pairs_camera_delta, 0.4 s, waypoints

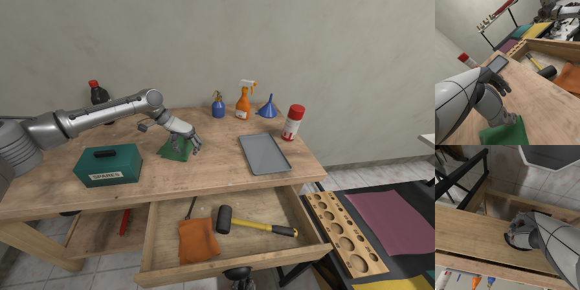R 109 400 543, 23 -79 57, -21 54 82, 0, tips 28 91 108, 25 101 116, 5 91 120, -14 85 114. L -124 22 703, 3 74 67, -100 -1 6, 50, tips 13 -18 134, 26 -84 135, 7 -84 136, -11 -43 71. Base. Head -8 42. Camera 733, 0 -74 -67

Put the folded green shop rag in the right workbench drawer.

R: position x=+0 y=+3 z=-5 rotation rx=-1.1 ry=-1.3 rz=-0.6 thumb thumb_x=+0 thumb_y=+0 thumb_z=-1 index index_x=+0 index_y=-6 index_z=+0 middle middle_x=+1 middle_y=-1 middle_z=-1 ring ring_x=+1 ring_y=-11 ring_z=-4 | L: position x=-18 y=-39 z=+65 rotation rx=+0.4 ry=+2.1 rz=+2.1 grip=+1 thumb thumb_x=+0 thumb_y=+0 thumb_z=+0 index index_x=+0 index_y=+0 index_z=+0 ring ring_x=+0 ring_y=+0 ring_z=+0 | base forward=+0 left=+0 turn_left=+0.0
